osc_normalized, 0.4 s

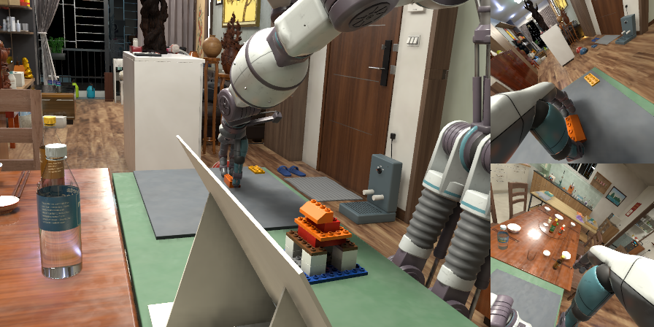R 640 -187 513, 0 0 -100, 100 0 0, 119, tips 21 -14 152, 30 130 154, 6 130 155. L 566 -170 35, 0 -2 -100, -10 100 -2, 68, tips 21 -14 154, 33 -102 155, 9 -103 154. Camera 779 1088 398, -19 -95 -25, -98 18 5

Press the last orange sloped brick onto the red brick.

[0.000, 0.000, 0.000, 0.000, 0.000, 0.000, -1.00, 0.000, 0.000, 0.000, 0.000, 0.000, 0.000, 0.000, 0.000, 0.000, -0.001, 0.004, -0.026, 0.000, 0.000, 0.000, -0.13, 0.000, 0.000, 0.000, 0.000, 0.000, 0.000, 0.000, 0.000, 0.000]
